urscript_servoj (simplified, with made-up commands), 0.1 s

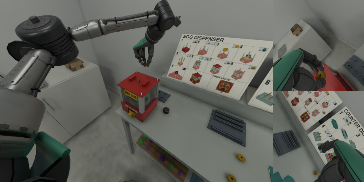R joints 130 94 -102 104 96 -74 -4, 459 -440 1086, -1 1 -100, 96 26 -1, 96, tips 15 -12 123, 24 106 124, 6 106 126, -10 41 66, -22 39 60. L joints 117 33 -99 84 71 -107 107, 583 205 1086, 0 0 -100, -46 -89 0, 16, tips 15 -30 124, 25 -61 125, 6 -62 125, -10 -43 56, -22 -42 51. Torso joints 246. Base. Head 25 34. Camera 134 37 1307, 68 35 -65, 42 -91 -5
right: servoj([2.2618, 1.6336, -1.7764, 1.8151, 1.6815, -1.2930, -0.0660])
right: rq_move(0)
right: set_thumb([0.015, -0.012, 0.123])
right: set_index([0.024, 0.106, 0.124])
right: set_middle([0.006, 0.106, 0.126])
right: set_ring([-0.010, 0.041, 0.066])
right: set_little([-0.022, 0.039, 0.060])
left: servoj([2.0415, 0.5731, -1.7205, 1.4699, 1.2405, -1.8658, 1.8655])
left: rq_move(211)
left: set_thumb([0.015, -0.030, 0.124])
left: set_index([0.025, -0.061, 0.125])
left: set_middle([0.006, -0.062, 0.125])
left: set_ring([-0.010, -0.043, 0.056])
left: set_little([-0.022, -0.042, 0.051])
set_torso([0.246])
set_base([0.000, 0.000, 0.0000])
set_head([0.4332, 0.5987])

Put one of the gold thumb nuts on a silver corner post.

right: servoj([2.2609, 1.6337, -1.7768, 1.8147, 1.6818, -1.2923, -0.0666])
right: rq_move(1)
right: set_ring([-0.010, 0.041, 0.065])
right: set_little([-0.021, 0.039, 0.060])
left: servoj([2.0778, 0.5676, -1.7818, 1.3417, 1.2679, -1.8893, 1.8780])
left: rq_move(251)
left: set_thumb([0.018, -0.057, 0.114])
left: set_index([0.022, -0.048, 0.120])
left: set_middle([0.005, -0.047, 0.118])
left: set_ring([-0.010, -0.043, 0.055])
left: set_little([-0.021, -0.041, 0.051])
set_base([0.000, 0.000, 0.0001])
set_head([0.4313, 0.5992])
